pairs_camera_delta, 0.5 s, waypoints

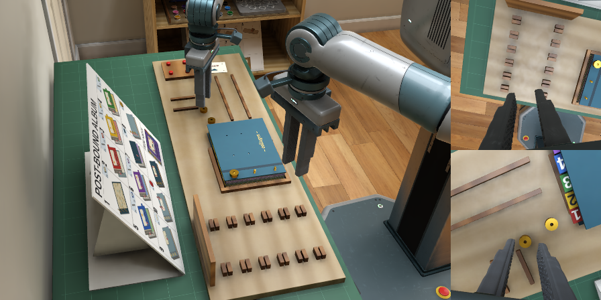R -60 -142 1454, -3 75 66, -30 63 -72, 34. L 131 24 1005, -3 75 66, -54 -57 62, 29. Base. Camera 924, 3 -75 -66

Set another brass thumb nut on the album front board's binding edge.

R: position x=+0 y=+24 z=+23 | L: position x=+0 y=+0 z=+0 | base forward=+0 left=+0 turn_left=+0.0
